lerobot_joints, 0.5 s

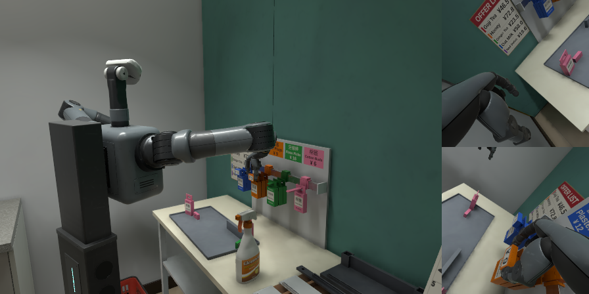R joints 77 74 -77 102 111 -47 -25, 609 -178 268, 1 1 -100, 48 88 1, 25, tips 20 17 124, 26 70 125, 6 45 64, -14 43 56. L joints 24 115 -42 120 109 -27 -16, 499 420 243, 5 8 -100, -86 50 -1, 43, tips 16 -6 124, 27 -87 125, 6 -44 75, -13 -40 66. Torso joints 682. Base. Camera -526 -975 667, 74 65 -18, 66 -75 -2
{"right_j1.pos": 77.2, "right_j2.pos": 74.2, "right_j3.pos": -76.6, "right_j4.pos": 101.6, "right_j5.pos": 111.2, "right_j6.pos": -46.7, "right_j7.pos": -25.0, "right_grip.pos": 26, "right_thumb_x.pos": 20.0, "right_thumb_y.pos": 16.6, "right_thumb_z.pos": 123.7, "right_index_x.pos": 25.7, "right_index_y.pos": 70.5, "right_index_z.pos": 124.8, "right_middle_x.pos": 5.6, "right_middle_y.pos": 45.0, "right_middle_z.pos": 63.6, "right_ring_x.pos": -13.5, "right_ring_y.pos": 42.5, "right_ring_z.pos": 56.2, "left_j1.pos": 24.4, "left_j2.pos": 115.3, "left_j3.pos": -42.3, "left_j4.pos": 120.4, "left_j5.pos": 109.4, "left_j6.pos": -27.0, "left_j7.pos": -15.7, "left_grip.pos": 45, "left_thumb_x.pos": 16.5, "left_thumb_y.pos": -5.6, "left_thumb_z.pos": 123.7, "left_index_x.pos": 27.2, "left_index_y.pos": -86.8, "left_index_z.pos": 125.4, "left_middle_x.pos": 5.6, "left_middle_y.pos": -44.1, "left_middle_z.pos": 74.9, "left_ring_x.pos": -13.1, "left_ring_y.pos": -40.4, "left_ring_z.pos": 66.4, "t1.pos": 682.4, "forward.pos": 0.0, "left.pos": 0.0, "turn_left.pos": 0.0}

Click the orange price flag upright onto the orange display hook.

{"right_j1.pos": 76.3, "right_j2.pos": 76.1, "right_j3.pos": -76.2, "right_j4.pos": 104.2, "right_j5.pos": 110.8, "right_j6.pos": -44.2, "right_j7.pos": -24.6, "right_grip.pos": 10, "right_thumb_x.pos": 20.4, "right_thumb_y.pos": 45.6, "right_thumb_z.pos": 116.7, "right_index_x.pos": 23.7, "right_index_y.pos": 43.8, "right_index_z.pos": 115.6, "right_middle_x.pos": 5.6, "right_middle_y.pos": 45.1, "right_middle_z.pos": 63.6, "right_ring_x.pos": -13.4, "right_ring_y.pos": 42.4, "right_ring_z.pos": 56.4, "left_j1.pos": 24.4, "left_j2.pos": 115.2, "left_j3.pos": -42.3, "left_j4.pos": 120.4, "left_j5.pos": 109.4, "left_j6.pos": -27.1, "left_j7.pos": -15.6, "left_grip.pos": 46, "left_thumb_x.pos": 16.5, "left_thumb_y.pos": -5.7, "left_thumb_z.pos": 123.7, "left_index_x.pos": 27.4, "left_index_y.pos": -87.2, "left_index_z.pos": 125.3, "left_middle_x.pos": 5.6, "left_middle_y.pos": -44.1, "left_middle_z.pos": 75.0, "left_ring_x.pos": -13.3, "left_ring_y.pos": -40.4, "left_ring_z.pos": 66.1, "t1.pos": 682.4, "forward.pos": 0.0, "left.pos": 0.0, "turn_left.pos": 0.0}
